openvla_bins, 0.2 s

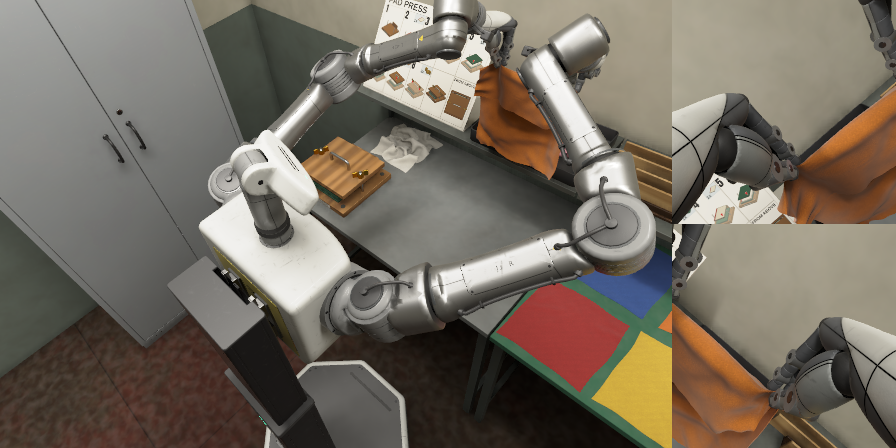R 510 -294 1001, 24 50 83, 54 -78 31, 0, tips 17 42 135, 26 55 136, 7 55 135, -11 47 60. L 385 -387 1097, 28 54 80, -78 61 -14, 0, tips 18 -46 135, 26 -56 136, 7 -54 134, -11 -47 60. Base. Camera 2050, -14 -64 -76

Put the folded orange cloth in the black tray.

138 115 134 132 129 126 0 128 128 128 128 128 128 128 128 128 128 128 128 138 115 134 130 130 126 0 128 128 128 128 128 128 128 128 128 128 128 128 128 128 128
